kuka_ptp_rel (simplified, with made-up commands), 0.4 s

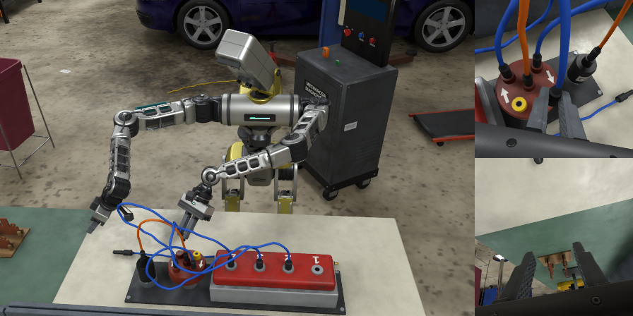R joints 96 67 -111 80 59 -86 -70, 461 -570 143, -1 -60 -80, 100 -2 1, 50. L joints 94 -17 -104 59 68 -48 53, 536 -235 188, 54 -41 -74, -60 -80 0, 14. Torso joints 403. Base. Camera 1490 17 1185, -81 -6 -58, -6 100 -2

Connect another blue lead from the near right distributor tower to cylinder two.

L: PTP_REL {A1 -1.61, A2 1.14, A3 -3.01, A4 2.88, A5 -12.20, A6 5.42, A7 10.79}
L: GRIP(0.0)
